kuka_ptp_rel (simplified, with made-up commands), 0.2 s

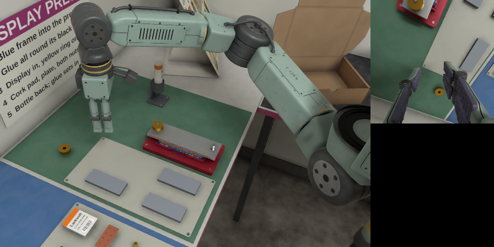R joints 26 102 -79 88 102 -101 22, 737 180 99, -1 0 -100, -68 74 0, 43. Torso joints 574. Base. Camera 222 516 661, 45 -57 -69, -75 -66 6

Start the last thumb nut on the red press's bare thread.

PTP_REL {A1 -4.42, A2 -1.18, A3 -0.18, A4 -5.14, A5 -2.20, A6 -0.69, A7 -24.15}
